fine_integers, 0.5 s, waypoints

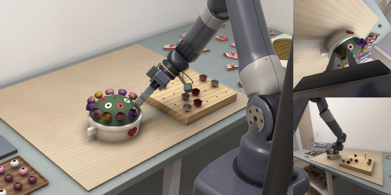R 516 30 106, 27 65 -71, -63 68 39, 30. Base. Camera -461 935 881, 63 -60 -50, -68 -74 3
51635,2955,10603,-7493,24162,8030,2980,0,0,0

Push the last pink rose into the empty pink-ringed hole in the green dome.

50297,-4973,14250,-8007,26008,6710,3993,3,-12,-4
